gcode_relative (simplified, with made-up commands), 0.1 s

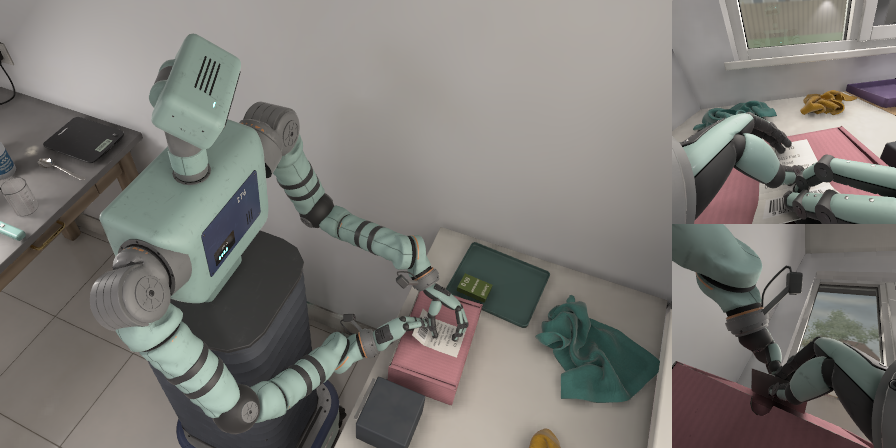R 447 131 99, 63 69 -36, 47 4 88, 1, tips 11 28 105, 17 41 105, 4 42 104. L 502 132 89, 22 -63 -75, -97 -22 -10, 29, tips 15 -19 105, 18 -61 105, 5 -61 104. Base. Camera 614 -583 1251, -31 59 -75, 90 44 -3

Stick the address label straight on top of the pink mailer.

T1 G91 G1 X0.1 Y-0.1 Z0.5 A0.0 B0.0 C0.0 S9.3
T1 M100 (thumb) -0.4 -4.1 -0.9
T1 M100 (index) -1.0 5.4 -0.5
T1 M100 (middle) 0.1 5.6 0.0
T2 G91 G1 X0.0 Y0.0 Z0.0 A0.0 B0.0 C0.0 S31.2
T2 M100 (middle) -1.1 0.5 1.0
